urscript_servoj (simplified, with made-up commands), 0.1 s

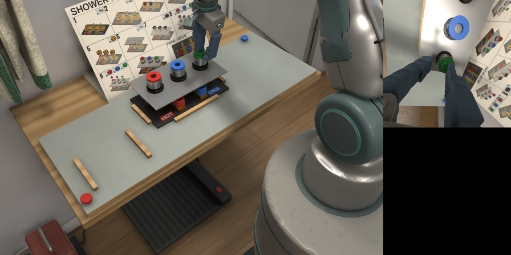R joints 6 29 112 2 29 80, 572 -53 158, 17 0 -98, 98 3 17, 33. Torso joints 185. Camera -152 469 773, 57 -38 -73, -58 -81 -4
servoj([0.1060, 0.5041, 1.9468, 0.0358, 0.5141, 1.4012])
rq_move(161)
set_torso([0.185])

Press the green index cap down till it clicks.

servoj([0.1048, 0.5381, 1.9464, 0.0369, 0.4872, 1.4004])
